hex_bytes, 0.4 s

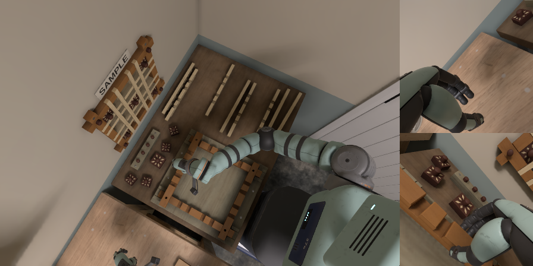R -71 1027 149, 0 100 -1, -88 1 47, 23, tips 12 21 104, 18 56 105, 3 57 105. L -249 981 -173, 0 100 0, 88 0 -48, 25, tips 12 -20 104, 18 -58 105, 4 -58 105. Base. Camera 1091, 0 96 28, 100 0 0

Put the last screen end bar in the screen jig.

7F27FD7FF800800800E69800800800800800800800800800800800800800800800B06800800800800800800800800800800800800
